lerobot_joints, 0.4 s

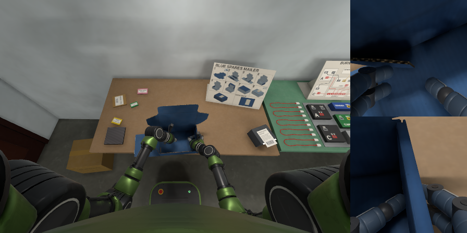R joints -6 -18 88 58 -38 40, 470 -143 846, 73 -7 -68, -3 -100 8, 3, tips 0 -10 141, 12 10 146, -12 11 146. L joints -20 -7 94 33 -71 70, 459 45 876, 44 1 -90, -38 -91 -19, 38, tips 0 28 146, 12 -26 146, -12 -27 147. Torso joints 781. Base. Head 0 60. Camera 96 0 1771, 50 0 -87, 0 -100 0
{"right_j1.pos": -6.1, "right_j2.pos": -18.3, "right_j3.pos": 88.3, "right_j4.pos": 58.2, "right_j5.pos": -37.7, "right_j6.pos": 40.4, "right_grip.pos": 3, "right_thumb_x.pos": 0.0, "right_thumb_y.pos": -9.8, "right_thumb_z.pos": 141.5, "right_index_x.pos": 11.5, "right_index_y.pos": 10.3, "right_index_z.pos": 145.9, "right_middle_x.pos": -11.5, "right_middle_y.pos": 10.5, "right_middle_z.pos": 145.6, "left_j1.pos": -20.2, "left_j2.pos": -7.3, "left_j3.pos": 94.1, "left_j4.pos": 32.7, "left_j5.pos": -70.9, "left_j6.pos": 70.3, "left_grip.pos": 30, "left_thumb_x.pos": 0.0, "left_thumb_y.pos": 28.2, "left_thumb_z.pos": 145.6, "left_index_x.pos": 11.5, "left_index_y.pos": -25.9, "left_index_z.pos": 146.4, "left_middle_x.pos": -11.5, "left_middle_y.pos": -27.1, "left_middle_z.pos": 146.7, "t1.pos": 781.5, "forward.pos": 0.0, "left.pos": 0.0, "turn_left.pos": 0.0, "pan.pos": -0.1, "tilt.pos": 60.1}

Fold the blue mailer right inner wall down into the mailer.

{"right_j1.pos": -5.7, "right_j2.pos": -17.9, "right_j3.pos": 86.6, "right_j4.pos": 60.8, "right_j5.pos": -37.8, "right_j6.pos": 37.2, "right_grip.pos": 0, "right_thumb_x.pos": 0.0, "right_thumb_y.pos": 3.0, "right_thumb_z.pos": 135.7, "right_index_x.pos": 11.5, "right_index_y.pos": -7.4, "right_index_z.pos": 138.7, "right_middle_x.pos": -11.5, "right_middle_y.pos": -6.2, "right_middle_z.pos": 138.6, "left_j1.pos": -19.8, "left_j2.pos": -7.0, "left_j3.pos": 93.7, "left_j4.pos": 32.9, "left_j5.pos": -71.0, "left_j6.pos": 69.9, "left_grip.pos": 30, "left_thumb_x.pos": 0.0, "left_thumb_y.pos": 28.3, "left_thumb_z.pos": 145.5, "left_index_x.pos": 11.5, "left_index_y.pos": -26.9, "left_index_z.pos": 146.2, "left_middle_x.pos": -11.5, "left_middle_y.pos": -27.2, "left_middle_z.pos": 147.0, "t1.pos": 780.9, "forward.pos": 0.0, "left.pos": 0.0, "turn_left.pos": 0.0, "pan.pos": -0.1, "tilt.pos": 60.1}
